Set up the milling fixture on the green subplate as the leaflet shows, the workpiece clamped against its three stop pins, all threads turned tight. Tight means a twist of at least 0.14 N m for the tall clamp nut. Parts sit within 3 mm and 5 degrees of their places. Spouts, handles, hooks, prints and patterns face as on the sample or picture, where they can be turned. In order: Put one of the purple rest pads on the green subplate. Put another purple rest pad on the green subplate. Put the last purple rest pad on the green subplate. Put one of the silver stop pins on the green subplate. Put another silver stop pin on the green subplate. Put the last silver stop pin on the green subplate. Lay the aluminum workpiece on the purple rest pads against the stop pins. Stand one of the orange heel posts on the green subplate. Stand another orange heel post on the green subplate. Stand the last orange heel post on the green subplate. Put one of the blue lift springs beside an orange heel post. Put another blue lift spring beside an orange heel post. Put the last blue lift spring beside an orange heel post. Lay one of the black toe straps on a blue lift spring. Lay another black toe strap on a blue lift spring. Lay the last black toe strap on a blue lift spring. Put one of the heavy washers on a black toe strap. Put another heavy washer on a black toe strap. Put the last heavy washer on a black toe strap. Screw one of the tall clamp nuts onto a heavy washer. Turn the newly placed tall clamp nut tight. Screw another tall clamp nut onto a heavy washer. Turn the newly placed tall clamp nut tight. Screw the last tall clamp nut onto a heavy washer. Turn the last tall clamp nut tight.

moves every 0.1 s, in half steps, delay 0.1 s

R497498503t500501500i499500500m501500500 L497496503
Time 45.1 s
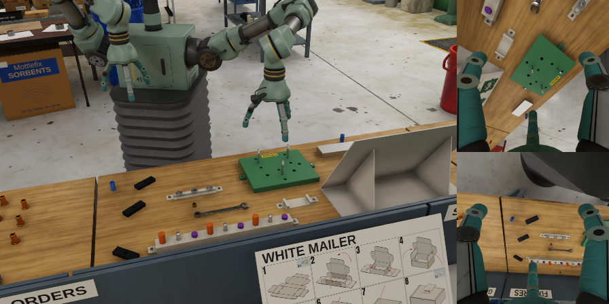C531 R416614552500600500598500483142t500418647i571541647m429541647e358528582 L530632516500600500402500518142t500582647i571459647m429459647e555560581

R497490503t500509500i492496500m508496500
R497480503t500512500i490494500m510494500
R493468502t500511500i491494500m509494500
R483462499t500508499i491495499m509495499
R469470497t500506500i491495500m509495500
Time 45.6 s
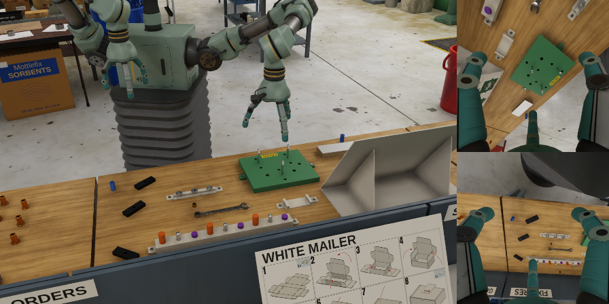C531 R416612552500600500598500483125t500429647i561535647m439535647e358527583 L530632516500600500402500518142t500582647i571459647m429459647e555560581

R454484492t500505500i491495500m509495500
R437500488t500506500i490494500m510494500
R421510482t500507500i490494500m510494500
R412514480t500508500i490494500m510494500
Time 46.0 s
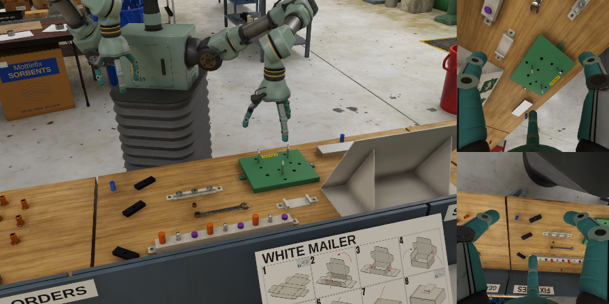C531 R410608550500600500598500483104t500437647i551529647m449529647e352527585 L530632516500600500402500518142t500582647i571459647m429459647e555560581

R413516481t500508500i490494500m510494500
R428512486t500508500i490494500m510494500
R447510492t500508500i490494500m510494500e460520498
R470506495t500508500i489494500m511494500e474516494
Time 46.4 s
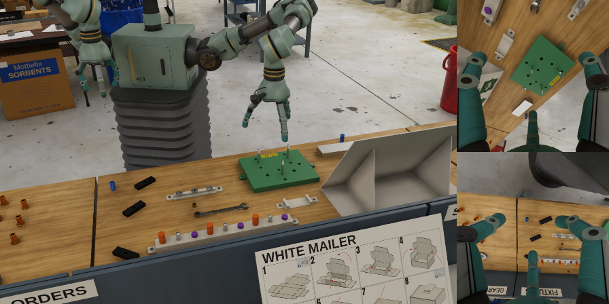C531 R396611547500600500598500483080t500446647i539522647m461522647e341531587 L530632516500600500402500518142t500582647i571459647m429459647e555560581

Rt500511500i489494500m511494500 L500498503
R494500500t500512500i489494500m511494500
Rt500512500i490494500m510494500
Rt500512500i495497500m505497500
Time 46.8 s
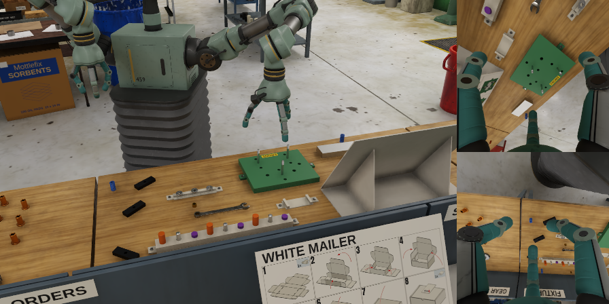C531 R392612546500600500598500483057t500456647i528516647m472516647e338532586 L530632516500600500402500518142t500582647i571459647m429459647e556560581

Rt500513500i496497500m504497500
Ri499499500m501499500
Rt500506498i489494496m511494496
R496496505t500504500i499500500m501500500
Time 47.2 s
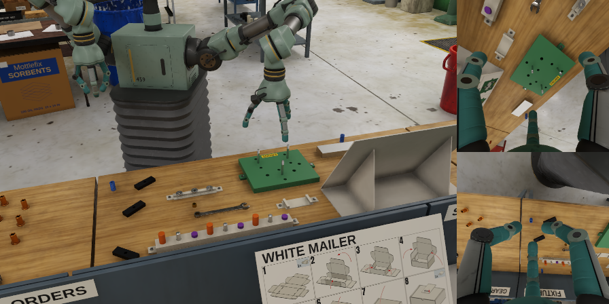C531 R392612546500600500598500483034t500473647i521512647m479512647e338532586 L530632516500600500402500518142t500582647i571459647m429459647e556560581

Rt500506498i492496497m508496497
Rt500512496i488493494m512493494
Rt500500501i503502501m497502501
Rt500497502
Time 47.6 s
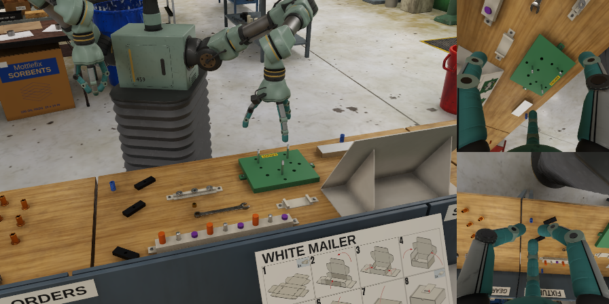C531 R392612546500600500598500483016t500481645i513507644m487507644e338532587 L530632516500600500402500518142t500582647i571459647m429459647e556560581

hold
hold
Rt500499500
R499496504i501500500 B500502505
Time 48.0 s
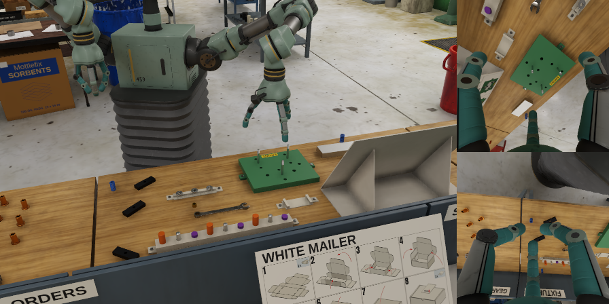C531 R392612546500600500598500483027t500478647i519511646m481511646e338532587 L530632516500600500402500518142t500582647i571459647m429459647e556560581

B500504513
B500507522
R503498503 B500510531
B500513540
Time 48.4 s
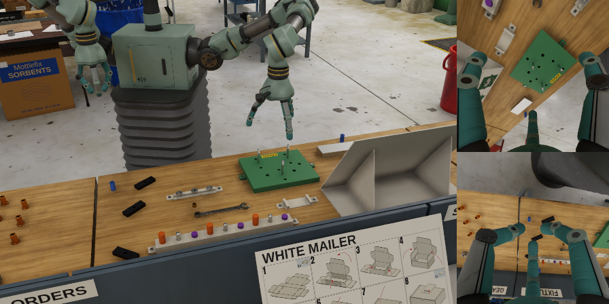C531 R395612545500600500599500486029t500478647i519511646m481511647e340532584 L535632519500600500401500515142t500582647i571459647m429459647e558560585

B500515548
B500518555
B500520562
B500522568
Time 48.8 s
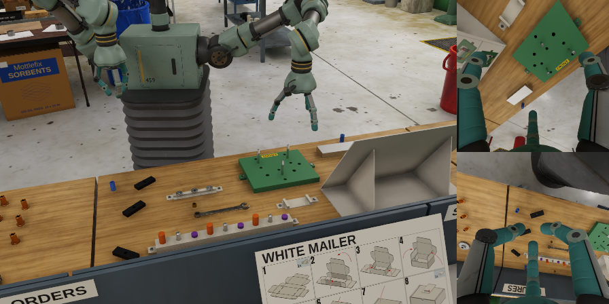C531 R410612541500600500600500497029t500478647i519511646m481511647e353532572 L551632530500600500400500504142t500582647i571459647m429459647e569560601

B499523574
B499525579
B499527583
B499528585
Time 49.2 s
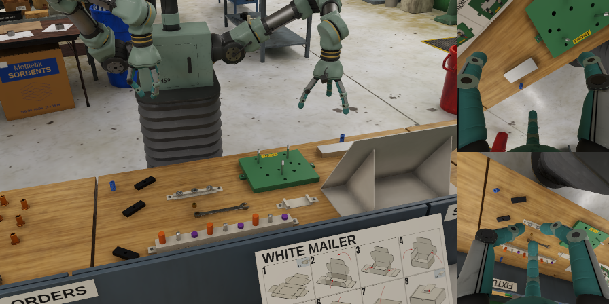C531 R437612537500600500599500516029t500478647i519511646m481511647e376532556 L577632554500600500401500484142t500582647i571459647m429459647e581560629

B499528587
B499528588
B499528589
B499528588
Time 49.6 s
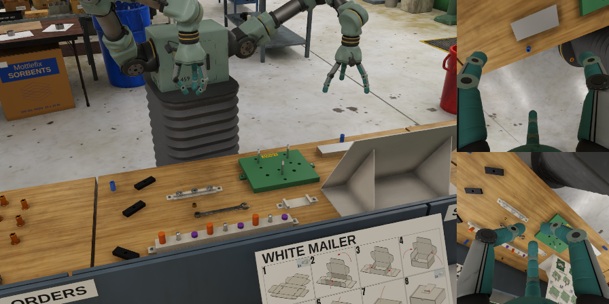C531 R474612542500600500591500542029t500478647i519511646m481511647e406532544 L605632596500600500409500458142t500582647i571459647m429459647e588560664

B499527586
B499527583
B499525579
B499524574
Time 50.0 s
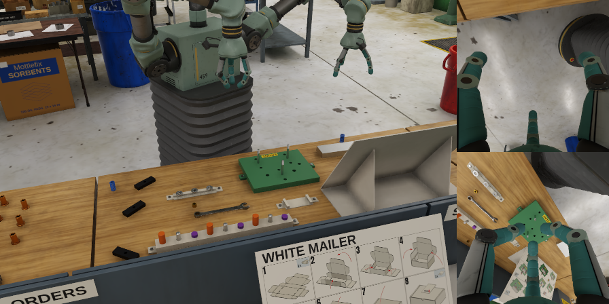C531 R505612554500600500578500563029t500478647i519511646m481511647e438532540 L619632639500600500422500437142t500582647i571459647m429459647e586560701

B499522569
B500520563
B500517556
B500515548
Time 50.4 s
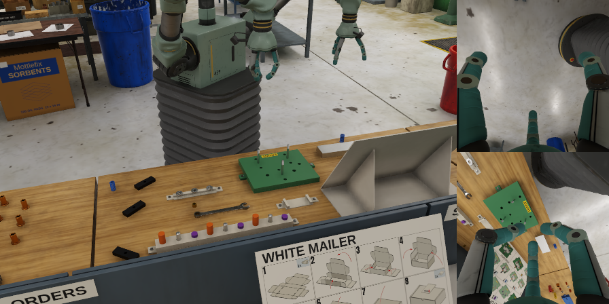C531 R525612568500600500565500576029t500478647i519511646m481511647e465532542 L622632671500600500435500424142t500582647i571459647m429459647e578560729

B500513540
B500510531
B500507523
B500505514
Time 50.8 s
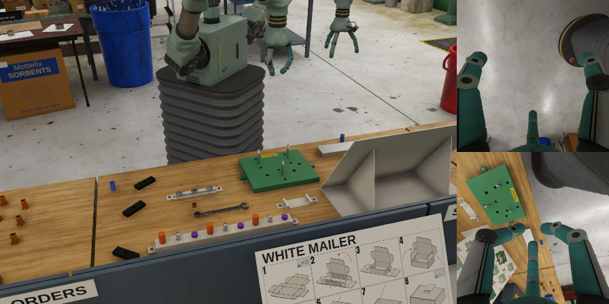C531 R539612581500600500554500584029t500478647i519511646m481511647e480532546 L621632697500600500446500416142t500582647i571459647m429459647e570560745

hold
hold
hold
hold
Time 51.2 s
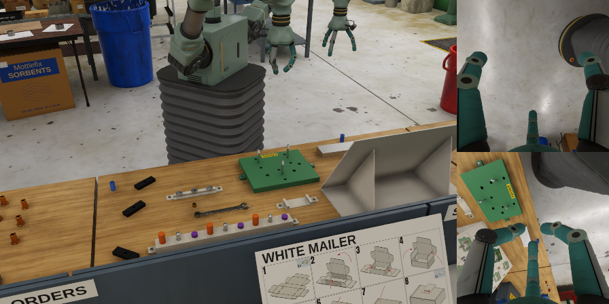C531 R541612583500600500552500585029t500478647i519511646m481511647e484532547 L620632701500600500448500415142t500582647i571459647m429459647e569560748

hold
hold
R497484500
R495472496
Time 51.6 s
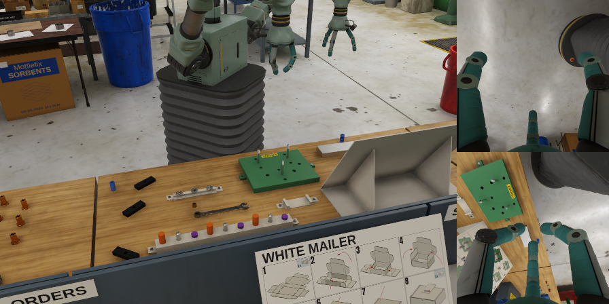C531 R541612583500600500552500585029t500478647i519511646m481511647e484532547 L620632701500600500448500415142t500582647i571459647m429459647e569560748

R496468483500498500500
R495478469500496500500e490512478
R495500451500492500500e492530457
R493520437500488500500e494540445
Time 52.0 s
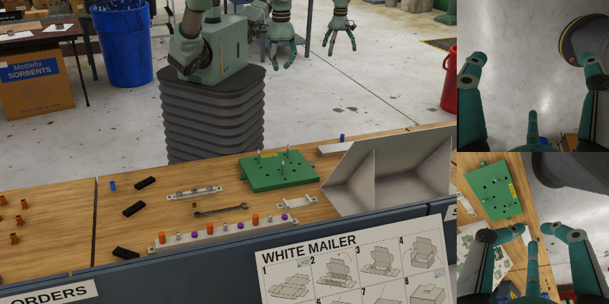C531 R541608581500600500551500586029t500478647i519511646m481511647e482532547 L620632701500600500448500415142t500582647i571459647m429459647e569560748

R493542415500484500500e488546440
R492556401500480500500e484548439
R491564390500478500500e482562429
R489566386500476500500e480572425
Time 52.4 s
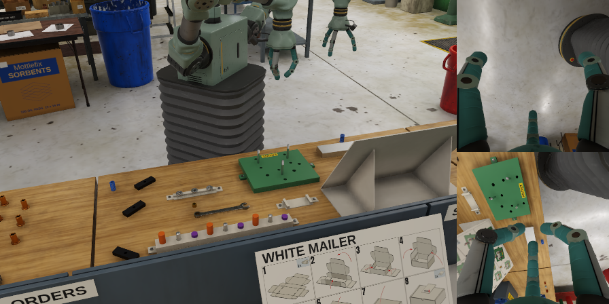C531 R541612571500600500545500589029t500478646i519511646m481511647e479539537 L620632701500600500448500415142t500582647i571459647m429459647e569560748

R491568384498476499500e478582424
R490568382498476499500e477584431
R492568383498476499500e478586437
R490568382500476500500e477582444
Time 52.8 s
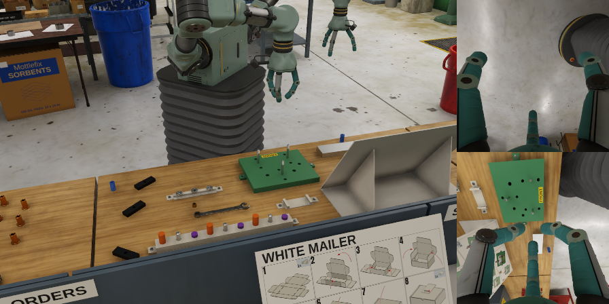C531 R540623552500600500532500595029t500478647i519511646m481511647e475552524 L620632701500600500448500415142t500582647i571459647m429459647e569560748

R492568383500476500500e479580451
R491568384498476499500e481578458
R491568384498474499500e483578462
R491568384498474499500e488572468
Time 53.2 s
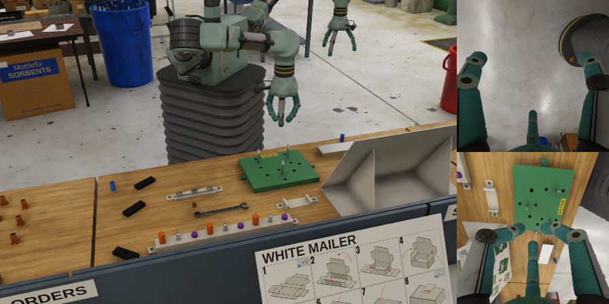C531 R539636529500600501517499599029t500478647i519511646m481511647e471566515 L620632701500600500448500415142t500582647i571459647m429459647e569560748

R492568383500476500500e495564475
R492568383498476499500
R492566383498476499500
R491566384498476499500e510558485
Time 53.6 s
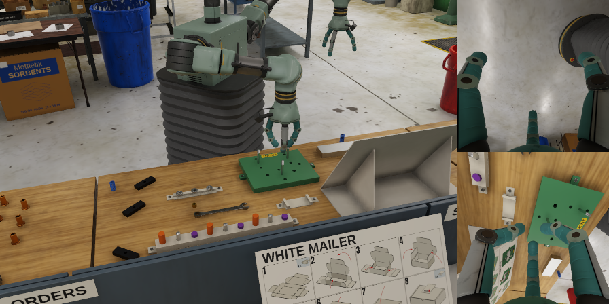C531 R538647512500600501504499600029t500478647i519511646m481511647e468577510 L620632701500600500448500415142t500582647i571459647m429459647e569560748

R491566384498476499500e519560487
R491568384498476499500
R493564391498476499500
R494556403497478500500
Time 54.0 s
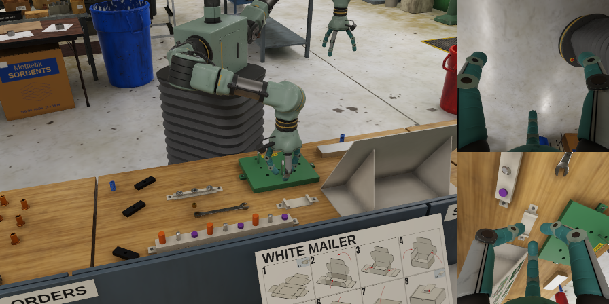C531 R537658492500600501490499600029t500478647i519511646m481511647e470586508 L620632701500600500448500415142t500582647i571459647m429459647e568560748

R495544422497482500500
R495534444498486499500
R496530462498492499500
R497530476
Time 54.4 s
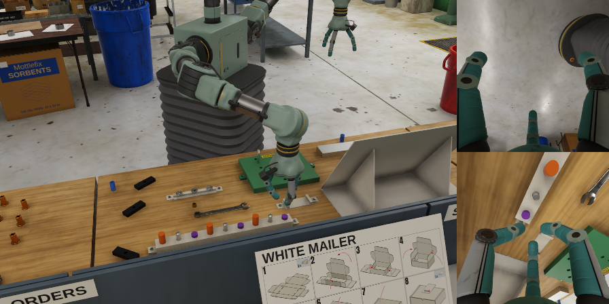C531 R537669475500600500477500597029t500478647i519511646m481511647e476593508 L620632701500600500448500415142t500582647i571459647m429459647e568560748

R498532487498498499500
R498530493
R497520497
hold
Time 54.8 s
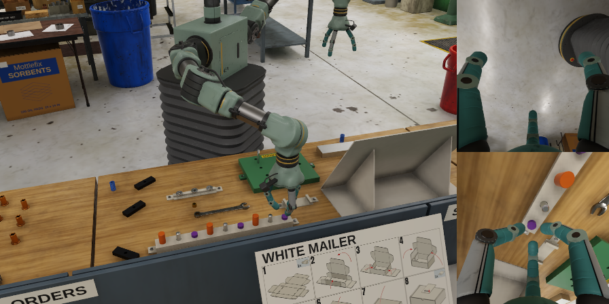C531 R536674472500600500475500597029t500478647i519511646m481511647e478597508 L620632701500600500448500415142t500582647i571459647m429459647e568560748

R497500503500500500500
hold
hold
hold
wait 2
